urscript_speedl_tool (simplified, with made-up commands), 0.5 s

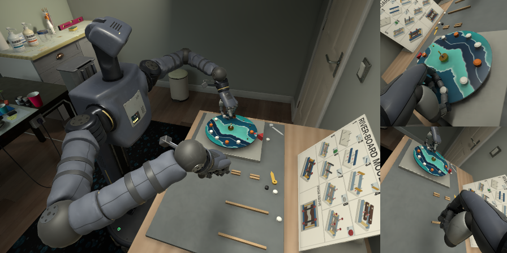R 36 556 423, 0 100 0, 62 0 78, 0, tips 21 44 80, 17 48 124, 6 44 75, -10 40 66, -23 39 60. L 146 689 888, -9 100 -5, -52 0 85, 4, tips 17 -33 106, 18 -60 107, 7 -44 66, -10 -41 59, -21 -41 53. Base. Camera 742, -3 64 77, 100 5 0

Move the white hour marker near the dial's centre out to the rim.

right: speedl(in_tool([0.000, 0.000, 0.000, 0.00, 0.00, 0.00]), a=5)
right: rq_move(255)
right: set_thumb([0.000, 0.000, 0.000])
right: set_index([0.000, 0.000, 0.000])
right: set_middle([0.000, 0.000, 0.000])
right: set_ring([0.000, 0.000, 0.000])
right: set_little([0.000, 0.000, 0.000])
left: speedl(in_tool([0.000, 0.000, 0.001, 0.00, 0.00, 0.00]), a=5)
left: rq_move(236)
left: set_thumb([0.001, 0.008, 0.003])
left: set_index([-0.002, -0.012, 0.002])
left: set_middle([0.000, 0.000, 0.000])
left: set_ring([0.000, 0.000, 0.000])
left: set_little([0.000, 0.000, 0.000])
set_base([0.000, 0.000, 0.000])
